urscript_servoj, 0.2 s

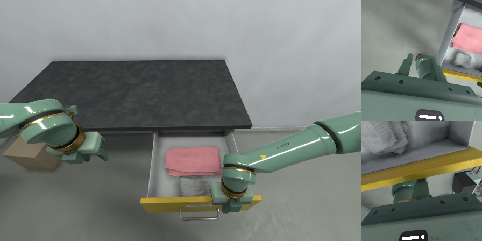R joints 86 33 -125 124 -129 73 73, 259 -146 797, -22 -1 -97, 2 -100 1, 0. L joints 116 63 -127 136 -131 80 55, 370 262 939, 16 0 -99, 5 -100 1, 45. Torso joints 333. Base. Head 0 49. Camera 146 0 1366, 66 0 -75, 0 -100 0
servoj([1.5029, 0.5846, -2.1757, 2.1576, -2.2556, 1.2799, 1.2746]) # right
rq_move(255) # right
servoj([2.0168, 1.0951, -2.2117, 2.3677, -2.2826, 1.3889, 0.9645]) # left
rq_move(152) # left
set_torso([0.333])
set_base([0.000, 0.000, 0.0000])
set_head([0.0020, 0.8517])

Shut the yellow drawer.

servoj([1.5094, 0.5848, -2.1706, 2.1093, -2.3116, 1.2601, 1.2698]) # right
servoj([2.0150, 1.0925, -2.2109, 2.3633, -2.2800, 1.3869, 0.9634]) # left
set_head([0.0030, 0.8520])
